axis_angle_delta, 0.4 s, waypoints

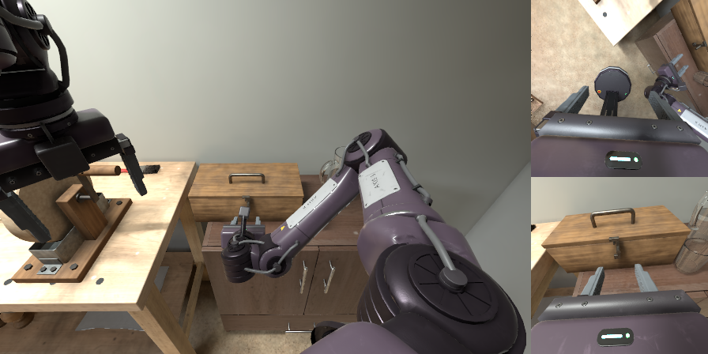R 478 -352 139, 64 -65 -42, -71 -70 0, 55. L 440 -58 440, 0 0 -100, 0 -100 0, 110. Camera 116 -64 666, 55 -56 -61, -71 -70 0

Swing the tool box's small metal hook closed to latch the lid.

done
